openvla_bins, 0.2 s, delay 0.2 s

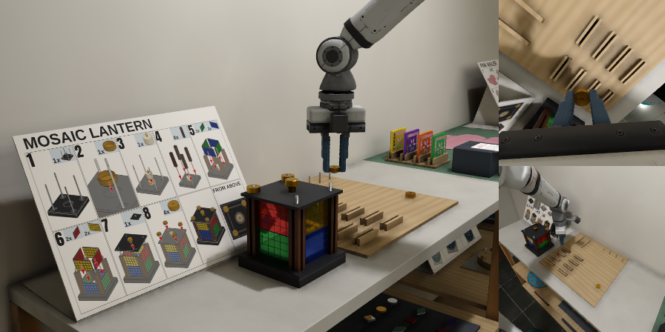R 174 -1 1135, 1 97 25, 100 -2 3, 22. Camera 423, -2 -97 -24

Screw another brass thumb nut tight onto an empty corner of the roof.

111 124 87 128 71 113 28
